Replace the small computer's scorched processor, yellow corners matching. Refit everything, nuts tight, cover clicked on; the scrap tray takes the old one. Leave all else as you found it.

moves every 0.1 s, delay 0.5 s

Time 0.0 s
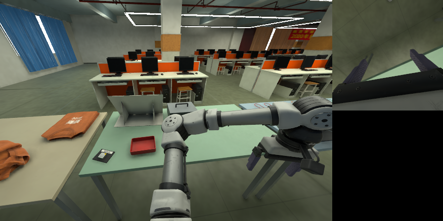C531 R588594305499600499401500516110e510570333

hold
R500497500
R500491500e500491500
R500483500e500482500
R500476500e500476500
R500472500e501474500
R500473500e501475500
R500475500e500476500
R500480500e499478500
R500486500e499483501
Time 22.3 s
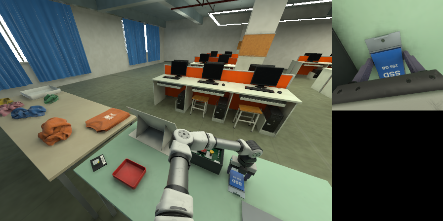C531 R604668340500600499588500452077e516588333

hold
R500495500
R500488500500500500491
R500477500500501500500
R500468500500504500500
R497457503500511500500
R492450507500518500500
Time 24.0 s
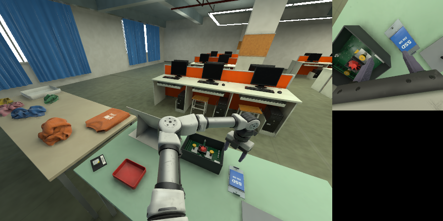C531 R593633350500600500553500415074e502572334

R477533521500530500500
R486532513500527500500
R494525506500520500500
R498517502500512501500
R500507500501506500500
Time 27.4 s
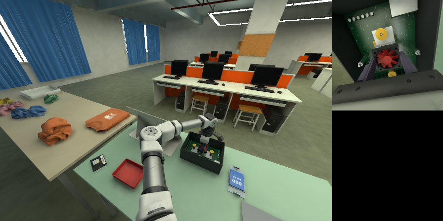C531 R563651377500600499452499412059e485583332

R485500448e472500490
R485512448
R486523450
R487533456
R489541463
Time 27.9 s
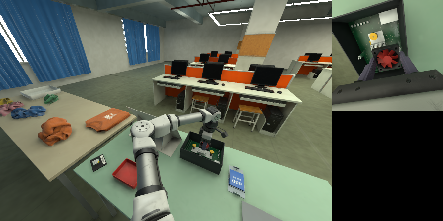C531 R560634366500600500452500412059e477575330

R492547472
R495549480500499500500
R497544489
R498536496500500500500
R499524499
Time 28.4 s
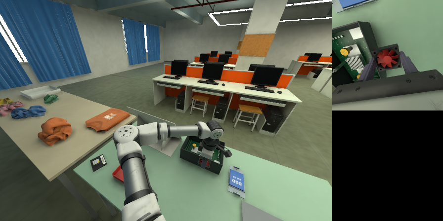C531 R552642341500600500452500412059e464578325

R500515500
hold
R500504500
hold
hold
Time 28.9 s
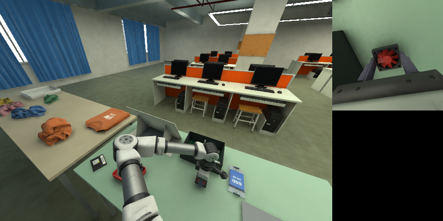C531 R550664332500600499453499412059e461588324

R500502500500500500513
R501501500
hold
hold
hold
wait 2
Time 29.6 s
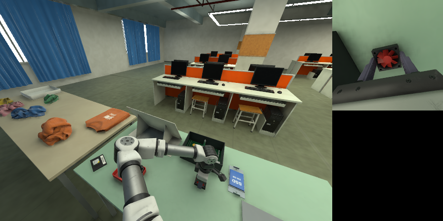C531 R550667332500600499453499412059e462590324

hold
R500495500
R500489500500500500493
R500479500500502500500
R500469501500507500500e497487499
R500458504500516500500
R500453510500526500493
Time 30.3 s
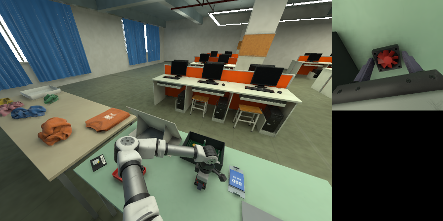C531 R550667332500600499453499412072e462590324

R500456520500534501500
R500463530500539501493
R500474542500541500500
R500484551500541500493
R501495556500541500500
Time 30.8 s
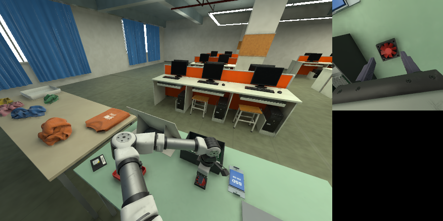C531 R550652333500600499439500420059e461584323

R501504556500541501493
R500511555500542501500
R500514552501541500500
R500515545501540500500
R500515536501537500500
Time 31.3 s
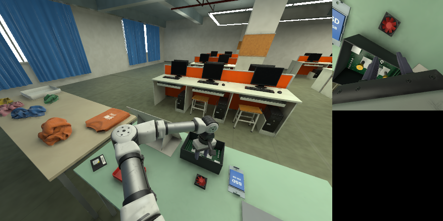C531 R550637353500600499402500478045e463576324

R500512524501528500500
R500509514501518500497
R500505506501509501500
hold
R500500500500501500500
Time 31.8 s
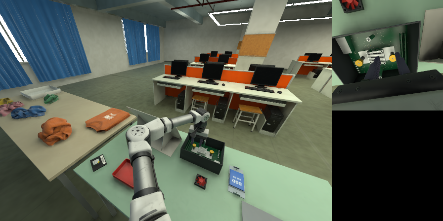C531 R550643379500600499412501548038e474580329

hold
hold
hold
R500504500500502500500
R500507500500504500500
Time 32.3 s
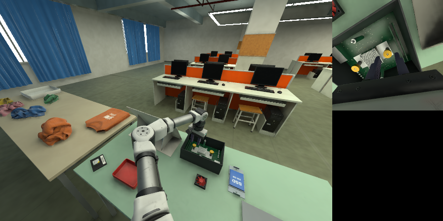C531 R550646384499600499426500567035e478582331

R500511500500505500500
R500513500500505500500
R500513500
R500511500500501500465
R500507500
hold
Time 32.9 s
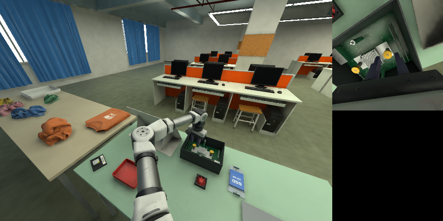C531 R550647384500600499428501569035e478583331

hold
hold
hold
hold
hold
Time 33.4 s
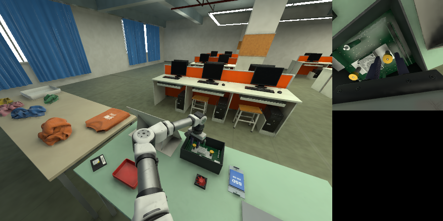C531 R550653384500600499431501573034e478586331

R500500500500475500500e500504500
R500500500500450500500
R500500500500437500500
R500500500500437500500
R500500500500437500500
R500500500500437500500
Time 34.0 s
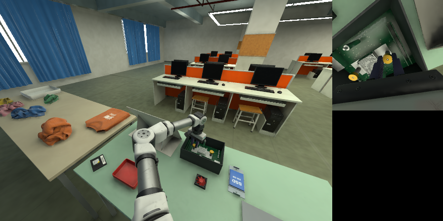C531 R550653384500600499430501571022e478586331

R500500500500437500500
R500500500500437500500e500503500
R500500500500437500500
R500500500501437500500
R500500500501437500500
